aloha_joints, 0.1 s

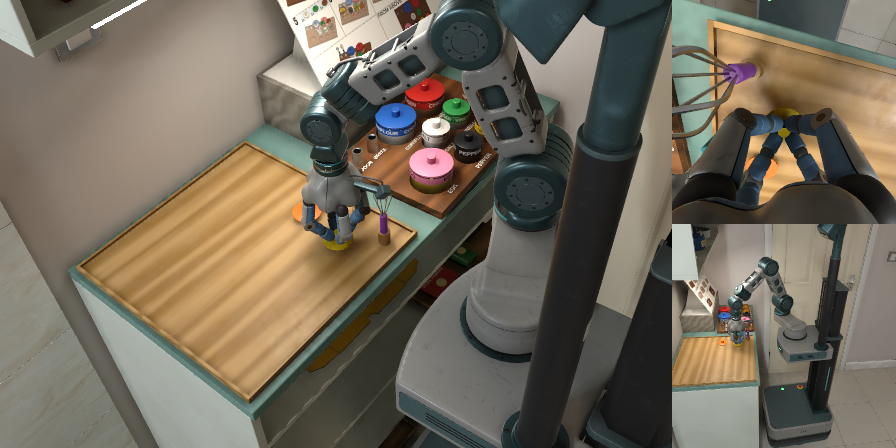R joints 69 -90 17 121 0 42 -34, 426 -38 859, 0 0 -100, 58 81 0, 11, tips 0 -15 156, 15 0 156, 0 15 156, -15 0 156. Torso joints 556. Base. Camera -188 668 1838, 46 -53 -72, -80 -60 -7
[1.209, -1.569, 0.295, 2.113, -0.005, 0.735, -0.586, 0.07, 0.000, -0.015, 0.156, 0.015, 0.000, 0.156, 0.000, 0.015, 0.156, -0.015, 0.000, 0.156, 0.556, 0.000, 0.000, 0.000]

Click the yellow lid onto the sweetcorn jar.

[1.209, -1.569, 0.295, 2.113, -0.005, 0.735, -0.586, 0.00, 0.000, 0.004, 0.145, -0.014, 0.000, 0.137, 0.000, -0.014, 0.137, 0.014, 0.000, 0.137, 0.556, 0.000, 0.000, 0.000]
